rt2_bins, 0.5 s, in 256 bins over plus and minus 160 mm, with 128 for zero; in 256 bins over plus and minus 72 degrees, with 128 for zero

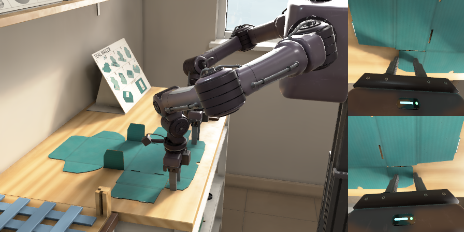R 423 -149 875, 0 10 -100, -1 -100 -10, 41. L 425 187 875, 0 -10 -99, 0 -99 10, 41. Base. Camera 183 1295 1534, 21 -91 -36, -97 -23 2

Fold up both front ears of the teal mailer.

0 128 132 146 138 128 128 162 128 124 146 118 128 128 161 128 128 128
